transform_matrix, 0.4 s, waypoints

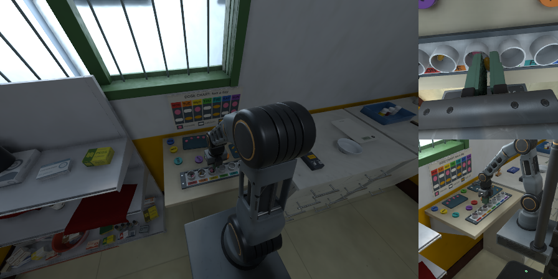R 381 -6 58, 0 -1 -100, 3 -100 1, 9. Base. Camera 16 142 649, 66 -21 -72, -30 -95 0
matrix: 1.000 0.027 0.004 0.381 0.027 -1.000 -0.009 -0.006 0.004 0.009 -1.000 0.058; gripper: 0.009
base: 0.000 0.000 0.000

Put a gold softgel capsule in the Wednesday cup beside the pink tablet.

matrix: 0.998 -0.059 -0.003 0.373 -0.059 -0.998 -0.008 0.002 -0.003 0.008 -1.000 0.043; gripper: 0.006
